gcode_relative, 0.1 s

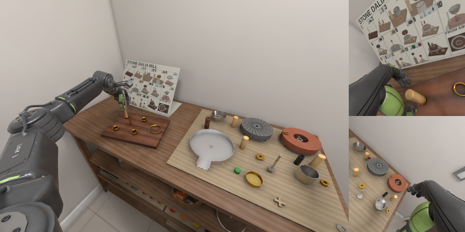R 523 -277 326, 0 -1 -100, 99 10 0, 96, tips 15 -12 123, 21 106 124, 4 106 125, -13 107 122, -28 104 102. L 576 607 104, 1 -1 -100, -90 -44 -1, 46, tips 14 -16 124, 24 -76 125, 6 -77 125, -10 -42 59, -22 -41 53. Base. Head 28 36. Camera 101 42 525, 72 38 -58, 47 -89 0

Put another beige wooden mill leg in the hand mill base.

T1 G91 G1 X-0.4 Y0.1 Z0.2
T2 G91 G1 X7.3 Y-5.2 Z14.7 A0.0 B0.0 C0.0 S52.5
T2 M100 (little) -0.9 0.0 -2.0
